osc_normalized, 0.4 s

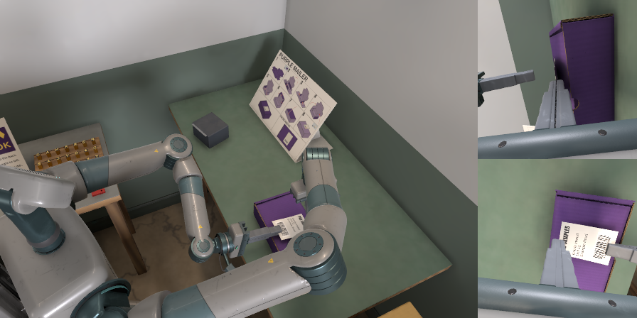R 711 -229 141, 7 -3 -100, -93 35 -8, 0. L 608 -187 89, 92 -34 -17, -16 6 -99, 0. Base. Camera 109 -580 1118, 44 51 -74, 75 -66 -1

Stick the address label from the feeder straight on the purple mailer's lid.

[0.001, 0.004, -0.212, 0.000, 0.000, 0.000, 1.00, -0.001, 0.002, 0.002, 0.000, 0.000, 0.000, 1.00, 0.000, 0.000, 0.000]
